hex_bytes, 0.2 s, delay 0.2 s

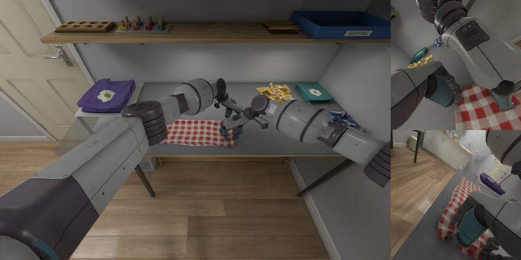R 182 672 538, -5 100 0, -100 -5 5, 22, tips 21 21 154, 30 65 155, 6 63 155. L 217 663 649, 0 100 -1, -100 0 -2, 0, tips 23 -49 154, 31 -66 156, 5 -62 153. Base. Head 0 49. Camera 1495, 0 75 66, 100 0 0

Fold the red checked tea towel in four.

7FF80C803800800800F937FC828808800800800800800800800800800800800800FFF800800800800800800800800800800800800800800
